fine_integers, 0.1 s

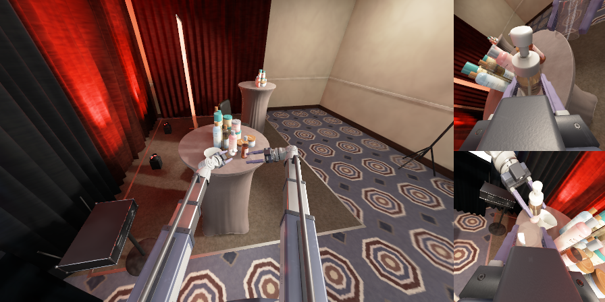R 725 -252 135, 34 88 -32, 90 -21 39, 45. L 781 -141 125, 74 -57 -36, -64 -42 -64, 44. Camera 48 -15 691, 80 -13 -58, -16 -99 0
72518,-25222,13541,-15470,-16302,-14909,4486,78052,-14115,12539,-19386,16578,-17381,4409

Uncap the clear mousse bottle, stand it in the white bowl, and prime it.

74590,-24239,10945,-17006,-16044,-13453,3510,78279,-11960,14216,-20528,15616,-19000,3806
